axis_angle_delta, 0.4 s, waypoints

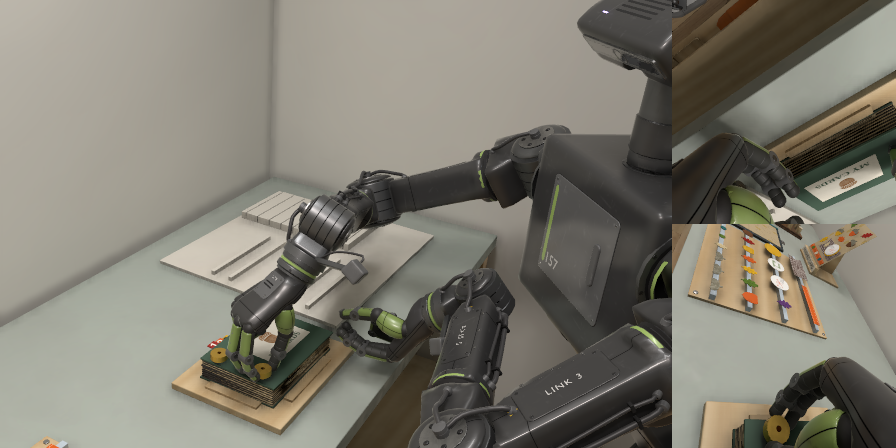R 491 -77 916, 0 4 -100, 92 40 2, 17, tips 14 32 124, 24 65 125, 6 62 125, -10 43 56, -22 41 51. L 358 -143 938, 82 -57 0, 6 10 99, 14, tips 15 -32 124, 24 -61 125, 6 -61 125, -10 -40 66, -22 -40 59. Base. Camera 567 738 1528, -18 -89 -42, -98 17 7

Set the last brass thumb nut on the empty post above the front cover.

right position: 0.1 0.2 -0.1; rotation: 0.00 0.05 -1.00 15.2; gripper: 2.3; thumb: 0.0 -0.4 0.0; index: 0.0 0.4 0.0; middle: 0.0 0.4 0.0; ring: 0.0 0.0 0.0; little: 0.0 0.0 0.0
left position: 0.1 0.1 0.0; gripper: 1.4; thumb: 0.0 0.0 0.0; index: 0.0 0.0 0.0; middle: 0.0 0.0 -0.1; ring: 0.0 0.0 0.0; little: 0.0 0.0 0.0
base: 0.0 0.0 0.0
